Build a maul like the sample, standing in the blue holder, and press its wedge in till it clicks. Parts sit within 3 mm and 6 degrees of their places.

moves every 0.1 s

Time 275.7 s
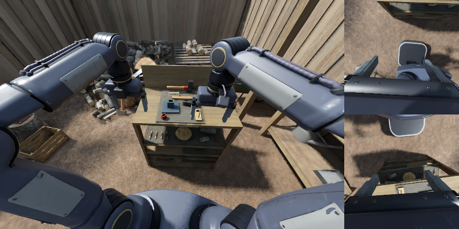C545 R534583325500600500401500510110e574536258 L457583339500600500599500490110e427537267

R500499499 L500499499
B503501500
B511504501
R500500500 B523507503
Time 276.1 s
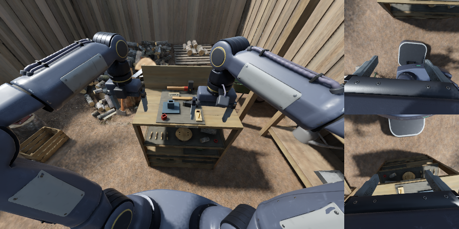C545 R534583325500600500401500510110e574536258 L457583339500600500599500490110e427537267

B534511505
B543513506
B551516506
L500500500 B557518507
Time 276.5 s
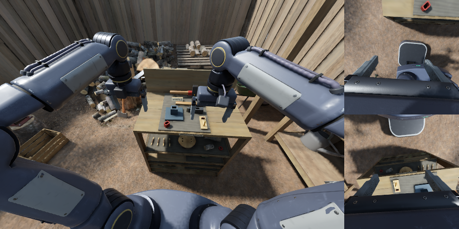C545 R534583325500600500401500510110e574536255 L457583339500600500599500490110e428537265

B562520508
B562520508
B563520508
B562520507
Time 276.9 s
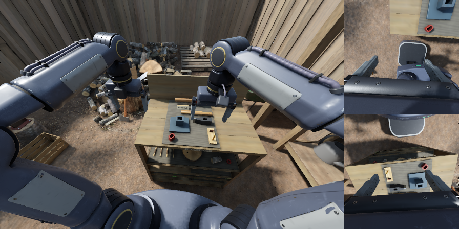C545 R534583325500600500401500510110e575536255 L457583339500600500599500490110e428537264

B556518507
B550516506
B540512505
B531509504
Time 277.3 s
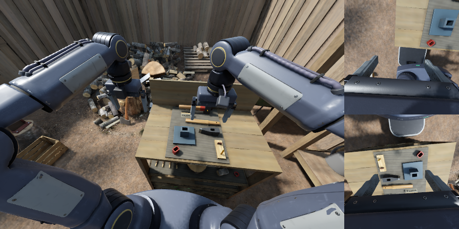C546 R534583324500600500401500510110e575536255 L457583338500600500599500490110e428537264

B520506503
B509503501
hold
hold
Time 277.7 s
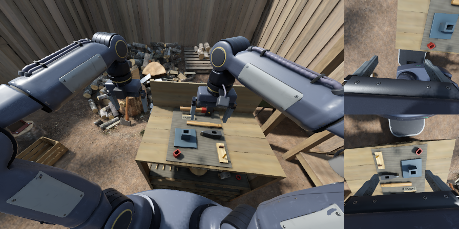C545 R534583324500600500401500510110e574536258 L457583338500600500599500490110e427537267

hold
hold
hold
hold
hold
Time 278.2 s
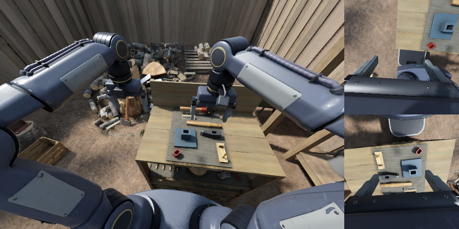C545 R534583325500600500401500510110e574536258 L457583339500600500599500490110e427537267

R502506504501496501497
R503513511503492502492
R505521518505488504500
R506526523506485505487
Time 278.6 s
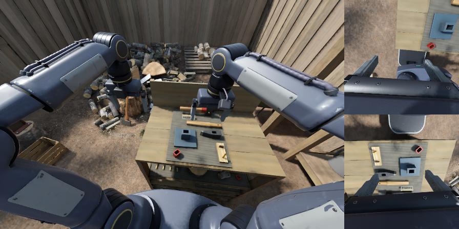C545 R535587328498600502400498502110e575536259 L457583339500600500599500490110e427537267

R506529525507483505500
R506529525507482505494
R506528525507482505500
R506528525508482505495
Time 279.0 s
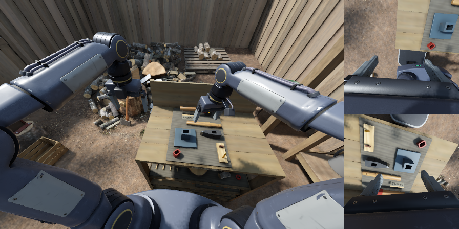C545 R538601340488599511404491474091e576537262 L457583339500600500599500490110e427537267

R506529525508482505500
R506528524507483505495
R505529525507483505500
R505528524507483505494
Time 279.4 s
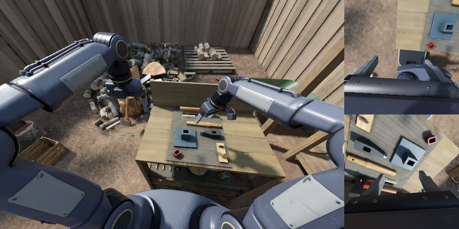C545 R540613352476596516415488449081e577539270 L457583339500600500599500490110e427537267

R506528524507482505500
R506528524507483505495
R506528524508483505500
R506528524508482505494
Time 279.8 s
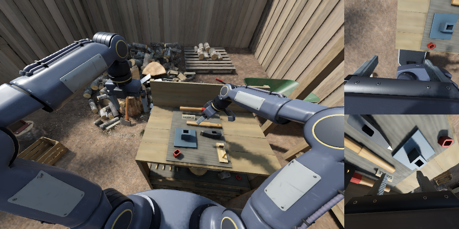C545 R542626362465592518432488427070e581545281 L457583339500600500599500490110e427537267

R505528523507482504500
R506528524507483504495
R506527523507483505500
R506529523507482505497
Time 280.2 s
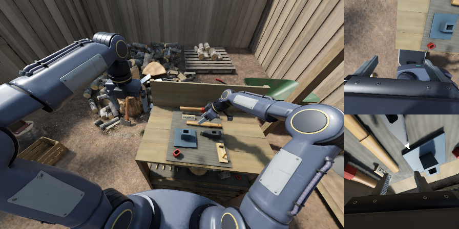C545 R545638373454588516454492411059e587555293 L457583338500600500599500490110e427537267

R506530524507482505500
R506530524507484505500
R505525520506487504500
R504518514504491503500
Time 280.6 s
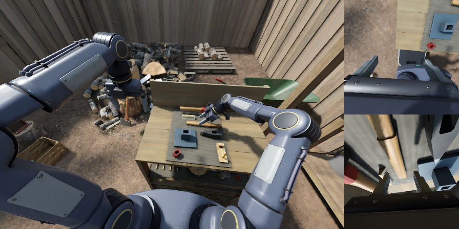C545 R547651383445583511477498403056e592571305 L457583338500600500599500490110e427537267

R501508506502496501500
R500503501
hold
hold
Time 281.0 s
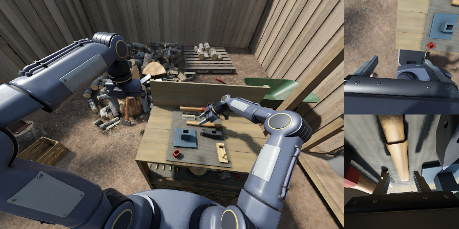C545 R547653385444582511481500402056e592574307 L457583338500600500599500490110e427537267

R500499499
hold
R500498498
hold
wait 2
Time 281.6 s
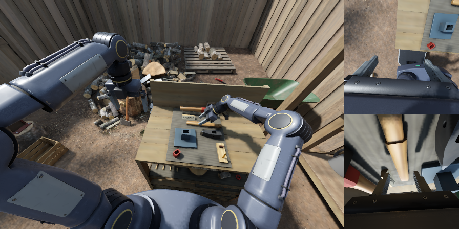C545 R547653385444582511480499402056e592574307 L457583338500600500599500490110e427537267

R500507498500497500500
R500515497501495500500
R499519497501495500500
R499517497500495500460
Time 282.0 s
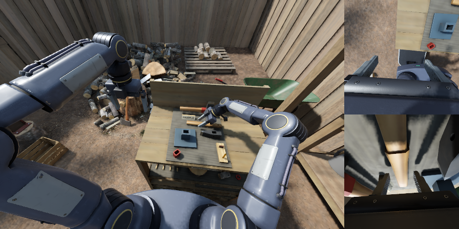C545 R547659384443582508487500401056e593577309 L457583338500600500599500490110e427537267

R499510498500497500460
R500504499500499500460
R500500499500500500460
R500500499500500500461
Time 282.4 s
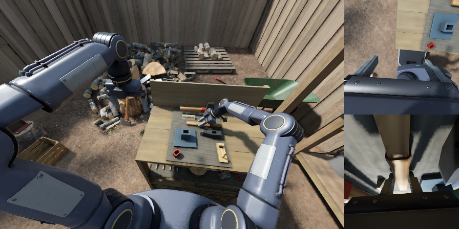C545 R547662384443582506489500401031e593580310 L457583338500600500599500490110e427537267

hold
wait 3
R500490499
R500482499501499499500
R498477497505495495500
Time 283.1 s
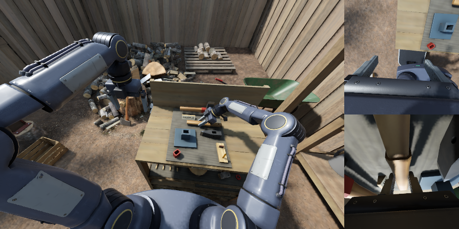C545 R547658384443582506489500401031e593578309 L457583338500600500599500490110e427537267

R496479494508491490500
R495480493510489488500
R496482493510488488500
R497483493509489488500
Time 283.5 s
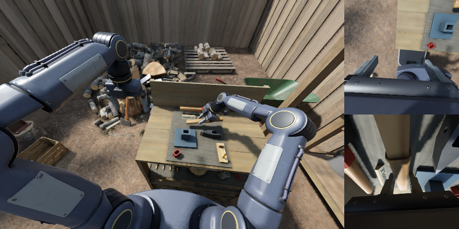C545 R546650381455589510505514401031e589568305 L457583338500600500599500490110e427537267

R497483494510489488500
R496483494510489488500
R496482494510489488500
R496482494510489488500
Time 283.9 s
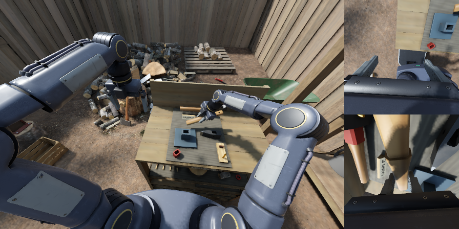C545 R544643379469594517524525406031e584559299 L457583338500600500599500490110e427537267

R496482494510488487500
R496482494509488488500
R496481494509489488500
R496481494510489488500
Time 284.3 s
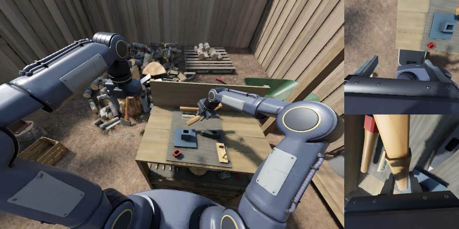C545 R543636377482595527545532417031e580552293 L457583338500600500599500490110e427537267

R496482495510489488500
R496481495510489488500
R496481495510489488500
R496481494510489488500
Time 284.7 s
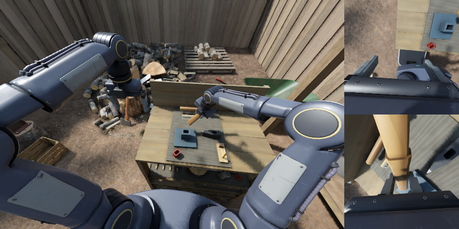C545 R541629376492592537561534429031e577546286 L457583338500600500599500490110e427537267

R495481494510489488500
R495482494509489488500
R494482494510489488500
R493484493510489488500
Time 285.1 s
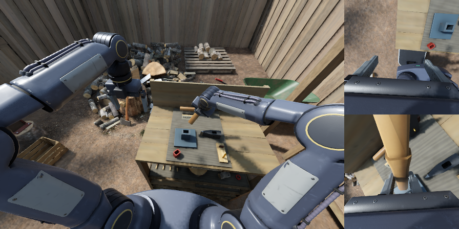C545 R539621373502586552580530447031e574542280 L457583338500600500599500490110e427537267

R492487491509489488500
R490489489509489488500
R488492487510489488500
R486495485510488489500
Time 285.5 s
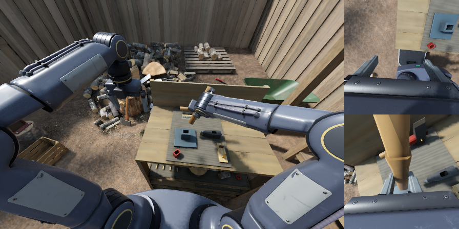C545 R534616369507576564591521465031e572539274 L457583339500600500599500490110e427537267

R484498483510488488500
R483500483510489488500
R482502482510489488500
R481504481509489489500
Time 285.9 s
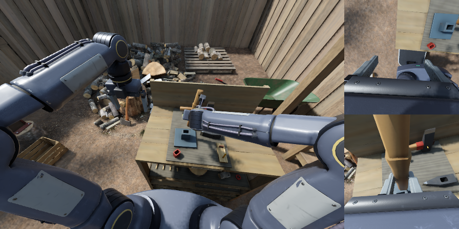C545 R528616363507566575598510482031e569537270 L457583339500600500599500490110e427537267

R482506481508491490500
R486509485505495494500
R492510490502498498500
R497507495
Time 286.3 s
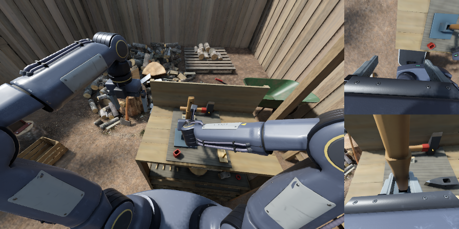C545 R521620356506558581600500493031e566537271 L457583339500600500599500490110e427537267

hold
hold
hold
R500500499
R500502499
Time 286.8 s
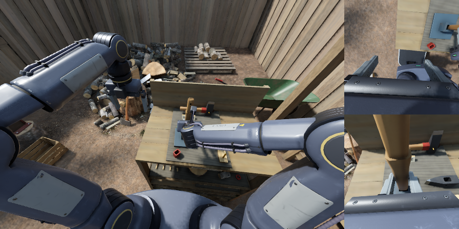C545 R521621356506558581600500493031e566537272 L457583339500600500599500490110e427537267

R500504499
R500507499
R500511499
R501516499500499499500
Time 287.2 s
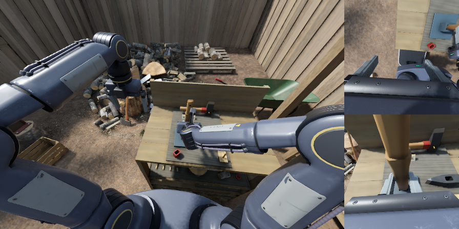C545 R521624356506558581600500493031e564538274 L457583339500600500599500490110e427537267

R500521498
R500523499500500500500
R500523499
R501520499
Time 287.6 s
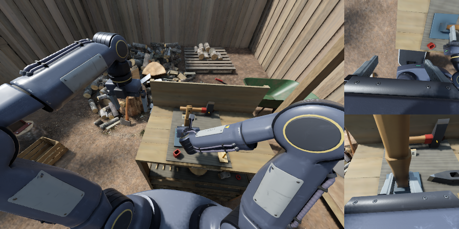C545 R521633356506558581600499493031e560540282 L457583339500600500599500490110e427537267

R501512498
R501506498
hold
R500500499
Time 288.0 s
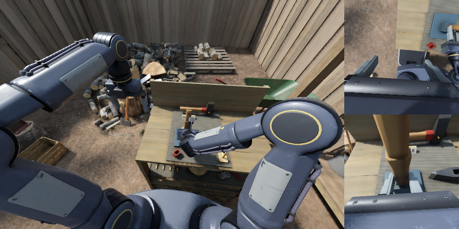C545 R521638356506558581600499493031e559542285 L457583339500600500599500490110e427537267

hold
hold
R500499499500500500517
hold
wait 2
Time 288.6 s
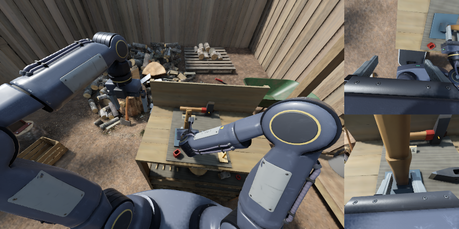C545 R521638356506558581600499493042e559542285 L457583339500600500599500490110e427537267

hold
hold
hold
hold
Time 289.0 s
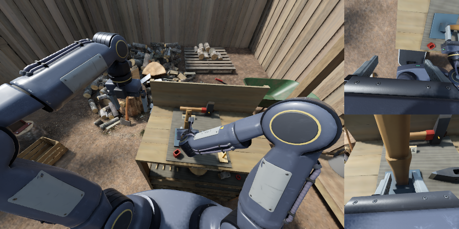C545 R521638356506558581600499493048e559542285 L457583339500600500599500490110e427537267

hold
hold
R501500499
hold
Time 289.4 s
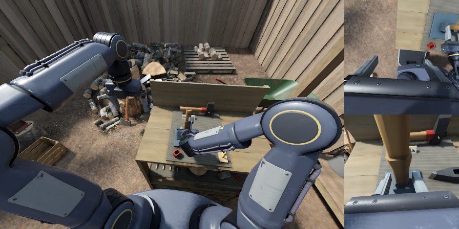C545 R521638356506558581600499493048e559542285 L457583339500600500599500490110e427537267

hold
hold
hold
hold
hold
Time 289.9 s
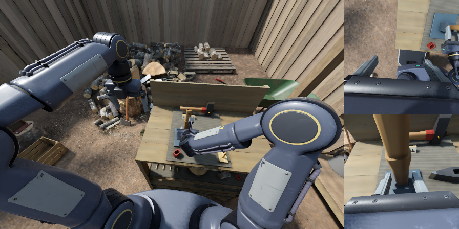C545 R521638356506558581600499493048e559542285 L457583339500600500599500490110e427537267

R500493490
R501487481500500500503
R508484475499503502500
R517485475497507504506 L501501498500500500496
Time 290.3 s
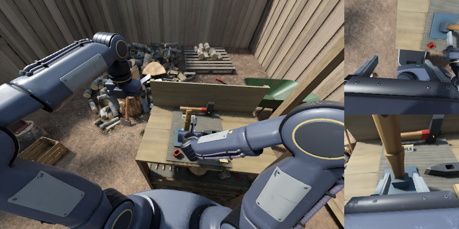C545 R522634349507559581600500492051e562539278 L457583339500600500599500490110e427537267

R527492483495511506500 L506507498500503500500
R534500492493514508504 L513516496500506500488
R536505499493516509500 L521528494500510500500
R533505501493516508500 L526536492500512500492
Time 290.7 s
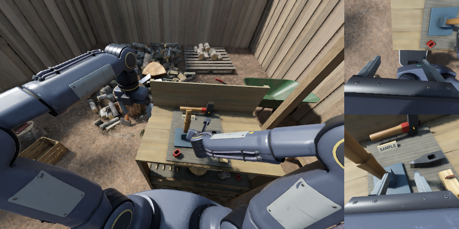C545 R535633345514567573596509473058e569537270 L462590338500600500598500482098e427537268

R529505501493516508500 L530541491501514500500
R523504502493515508500 L530541491501514500491
R517504504493515508500 L529540491500514500500
R514505506493515508500 L530542491500514500492
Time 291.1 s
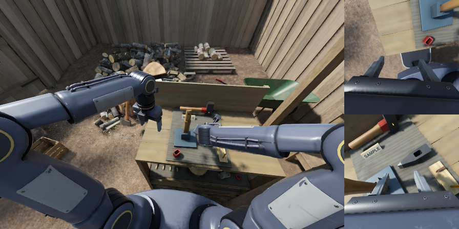C545 R545635347521576561585516451058e572537269 L474608334500600500593500462081e430536271

R512505506493515508500 L530541492500514499500
R511504506494515508500 L529540492500514499492
R510504506494515509500 L530541491500514500500
R510505506493515509500 L530541491501514500491
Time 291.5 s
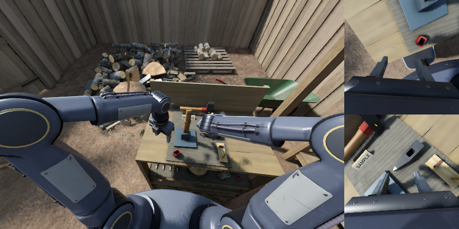C545 R551638350523586546568520429058e573539273 L489628331499600500581500442058e436537281

R510504506493515508500 L529540491501514499500
R509503506493515508500 L529541491500514499497
R509504506493515508500 L528538492500512500500
R510504507493515508500 L527535492500511500500
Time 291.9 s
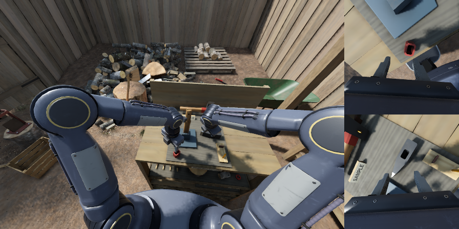C545 R555640353521593531547518414058e574541278 L501645328499600500568500427053e446540292

R509504507493515508500 L522527493500509500500
R509504506494515508500 L514517495500505499500
R509504506493515508500 L507508497
R509504506493515508500
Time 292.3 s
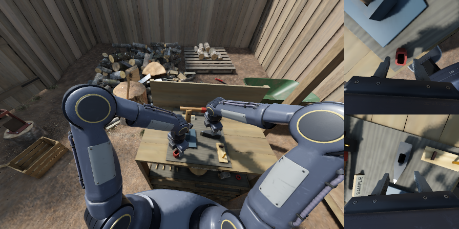C545 R558642357515597517525513404058e575544283 L507652326500600500563500423053e453543298

R509506506493516509500 L499500499500500500500
R510509505494515509500
R511513505494515508500
R511516504493515508500
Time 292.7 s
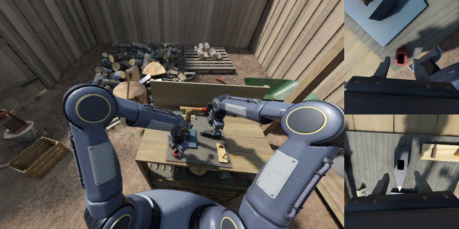C545 R562646359506600506504506400058e578549289 L506652326500600500563500423053e453543298

R508513503495512506500
R506509501497508504500
R503504500498504502500
hold
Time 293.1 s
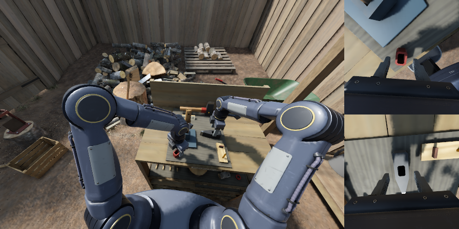C545 R565650360500600500491500400058e580552293 L506652326500600500563500423053e453543298

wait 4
R499499499 L499499499
hold
hold
R499499499 L500499499
hold
L500501499
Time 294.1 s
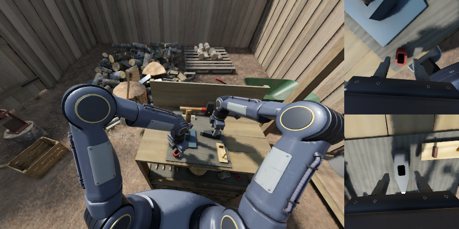C545 R565650360500600500491500400058e580552294 L506652326500600500563500423053e453543298

L499507499501501500500
L499514499
L500517499500501500500
L500516500500501500460
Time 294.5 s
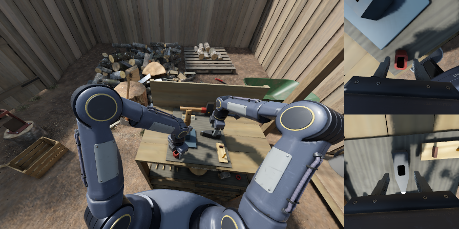C545 R565650360500600500491500400058e580552294 L506658326500600500562500422053e455545300

L499510499500500500460
L499504499500500500460
L499501499500500500460
L500500499500500500471
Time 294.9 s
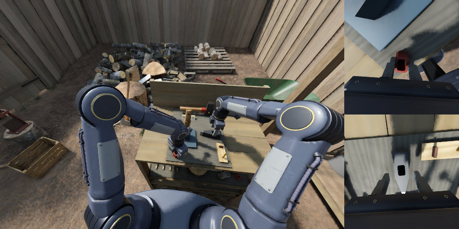C545 R565650360500600500491500400058e580552294 L506660326500600500562500422028e457546302

hold
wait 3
L500491499
L500479499
L500465500501502499500
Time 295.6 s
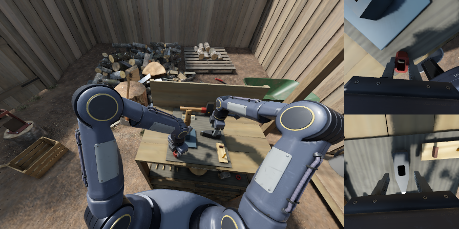C545 R565650360500600500491500400058e580552293 L506656326500600500562500422028e455544300

L501455501501505500500
L503449504500509500500
L506445505500513500500
L506446506500514500500
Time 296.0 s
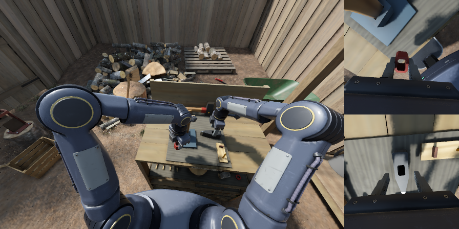C545 R565650360500600500491500400058e580552294 L508635328500600501552500414028e447540292

L507446507500515501500
L507446511500516501500
L508448514500517500500
L508450519500517500500
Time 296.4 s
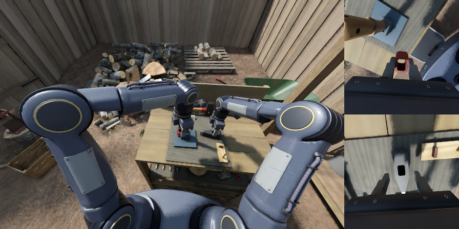C545 R565650360500600500491500400058e580552294 L511612332500600501530501405028e446539290

L509452523500517501500
L511455527500517501500
L512460529500517500500
L513476530500514500500
